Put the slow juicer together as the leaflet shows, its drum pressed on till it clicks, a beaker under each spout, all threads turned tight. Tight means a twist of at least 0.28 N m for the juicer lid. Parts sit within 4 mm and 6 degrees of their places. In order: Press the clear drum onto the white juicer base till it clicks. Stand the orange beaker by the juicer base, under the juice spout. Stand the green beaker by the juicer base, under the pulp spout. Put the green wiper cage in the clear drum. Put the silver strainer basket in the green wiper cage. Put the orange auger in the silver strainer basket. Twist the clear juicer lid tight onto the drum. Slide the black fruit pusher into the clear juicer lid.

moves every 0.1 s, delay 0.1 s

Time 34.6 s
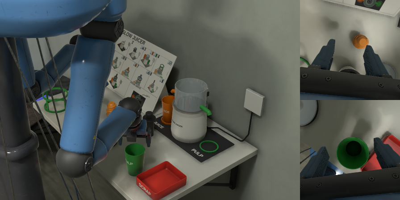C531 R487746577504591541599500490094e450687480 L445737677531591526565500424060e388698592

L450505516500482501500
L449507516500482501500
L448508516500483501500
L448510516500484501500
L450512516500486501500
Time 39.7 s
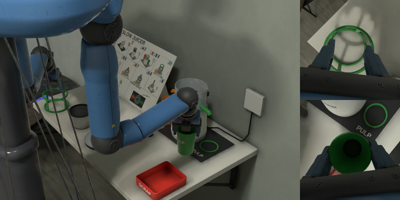C531 R538745591506591542599500486075e470698520 L391755693510592537596500473060e386698591

R535510523
R528507527500501500500
R522504527
R518503524
R513505519
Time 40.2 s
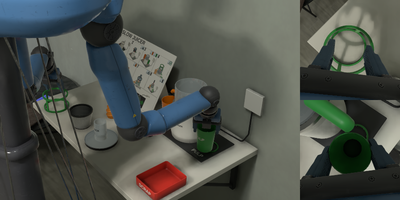C531 R557750604506591541599501483075e488695533 L391755693510592537596500473060e386698591

R509507513
R505508507
R502508502
R500506500
R499502499
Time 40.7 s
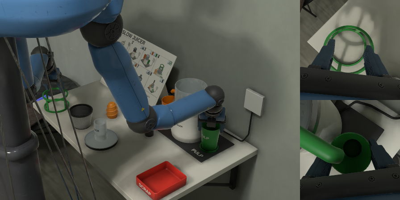C531 R562754610507591542599501483075e494693538 L391755693510592537596500473060e386698591

hold
hold
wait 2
R500501500500500500513
hold
hold
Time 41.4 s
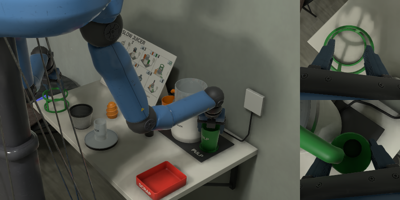C531 R561754610507591542599500483075e494693538 L391755693510592537596500473060e386698591

hold
hold
R500499500
hold
hold
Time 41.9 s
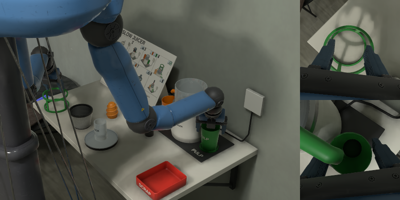C531 R561755610507591542599500483088e494693538 L391755693510592537596500473060e386698591

hold
hold
R499489495 L500507498
R498477490 L500514496
R496468485 L500517496
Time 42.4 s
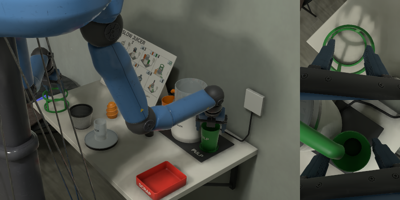C531 R561750608507591542599500483088e492693537 L391758692510592537596500473060e386698590

R492464481500501500500 L500516498
R480470479 L500513499
R467478478500502500500 L500510500500500500528
R459487479500503500500 L499506500
R456493480500503500500
